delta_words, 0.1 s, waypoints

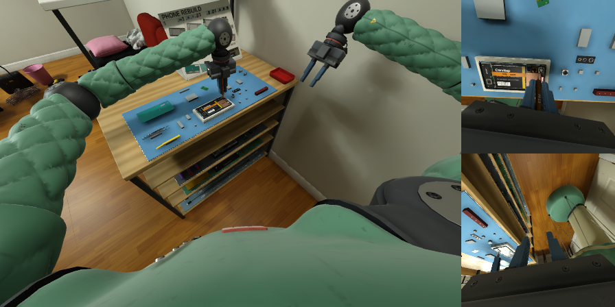R 304 349 573, -40 86 -31, 62 0 -79, 34. L -37 422 627, 1 100 -1, 88 0 47, 12. Base. Camera 506, 0 83 55, 100 0 0

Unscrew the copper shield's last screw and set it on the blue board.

R right 1 tipaway 0 L down 2 ccw 38 close 12 B500501500
